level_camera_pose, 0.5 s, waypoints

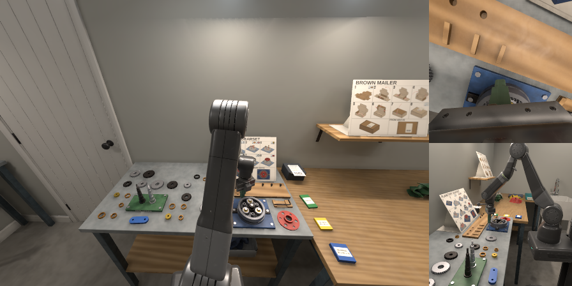R 158 653 566, 0 100 0, 91 0 41, 0. Base. Camera 1552, 0 48 87, 100 0 0
R539663392500600500591500541000 B500500500

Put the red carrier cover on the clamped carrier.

R549653386500600500591500541040
